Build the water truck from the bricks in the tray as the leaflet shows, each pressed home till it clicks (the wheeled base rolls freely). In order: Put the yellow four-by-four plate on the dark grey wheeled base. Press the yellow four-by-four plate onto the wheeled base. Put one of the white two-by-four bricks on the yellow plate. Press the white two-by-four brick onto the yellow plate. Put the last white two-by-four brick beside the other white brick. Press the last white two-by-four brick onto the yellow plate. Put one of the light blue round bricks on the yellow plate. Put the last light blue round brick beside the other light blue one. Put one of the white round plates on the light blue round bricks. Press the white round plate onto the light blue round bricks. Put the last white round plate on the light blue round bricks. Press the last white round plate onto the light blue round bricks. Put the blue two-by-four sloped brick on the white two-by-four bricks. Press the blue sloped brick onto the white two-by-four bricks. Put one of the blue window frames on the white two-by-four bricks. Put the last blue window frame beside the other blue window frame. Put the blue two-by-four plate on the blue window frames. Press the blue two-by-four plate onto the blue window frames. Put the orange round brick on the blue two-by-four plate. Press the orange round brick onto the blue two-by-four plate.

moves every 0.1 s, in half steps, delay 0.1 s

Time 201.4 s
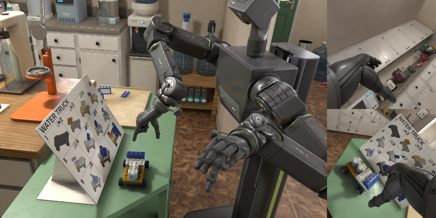C528 R491640463500600499403500476050t512497605i513583606m505536562r492534556l482533550e498564534 L524587350448550431530587540081t513510603i518411604m503410605r489410602l476412586e621619379

R463506650501506498500e503494641
R463506650e512502648
R463506650502504501500e520518651
R463508650502506501500e532524656
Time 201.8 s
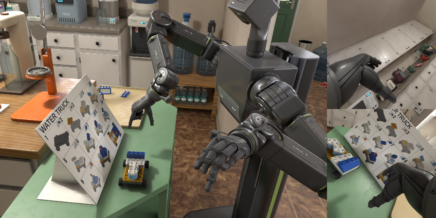C528 R484641487500600499402500479051t513496605i513583606m505536562r492534556l482533550e499562556 L524587350448550431530587540081t513510603i518411604m503410605r489410602l476412586e622619379

R461508649e544532652
R460508648501506498500e556550654
R457506646e569564654
R452508645500506500500e579576644
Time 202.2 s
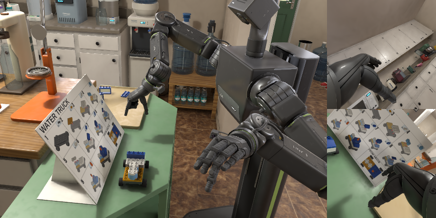C528 R478642510500600499402500481051t513496605i513583606m505536562r492534556l482533550e505567582 L524587350448550431530587540081t513510603i518411604m503410605r489410602l476412586e622619379

R448506644e587584627
R443506643502506501500e588576608
R439506642e584558584
R433506640502506501500
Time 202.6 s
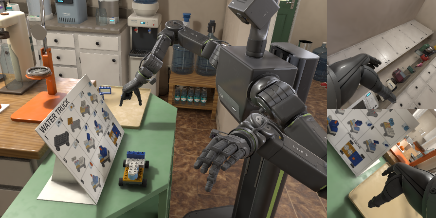C528 R469643532501600499401500484051t513496605i513583606m505536562r492534556l482533550e518579604 L524587350448550431530587540081t513510603i518411604m503410605r489410602l476412586e622619379

R430506638502506501500
R429506635502506501500
R428506634
R428506634502504501500
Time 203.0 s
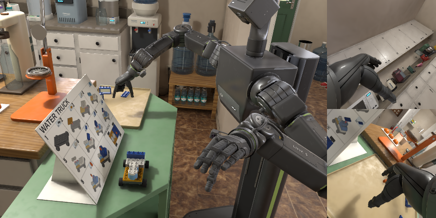C528 R457644554501600499401501487051t513496605i513583606m505536562r492534556l482533550e529585613 L524587350448550431530587540081t513510603i518411604m503410605r489410602l476412586e622619379

R428504634502506501500
R427504635
R426504632500506503500
R426504632500506503500
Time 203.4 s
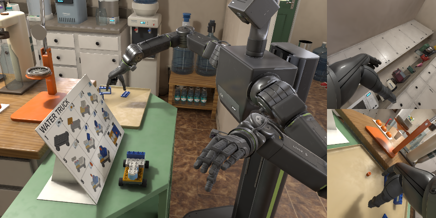C528 R447645573501600500401501489051t513496605i513583606m505536562r492534556l482533550e533588615 L524587350448550431530587540081t513510603i518411604m503410605r489410602l476412586e622619379

R426504632
R427506631502504501500
R434512619502504501500
R442516602
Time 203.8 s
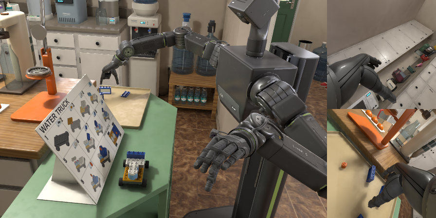C528 R434647597501600499400501491051t513496605i513583606m505536562r492534556l482533550e530588613 L524587350448550431530587540081t513510603i518411604m503410605r489410602l476412586e622619379

R457524573
R471530548
R485528523
R493520510
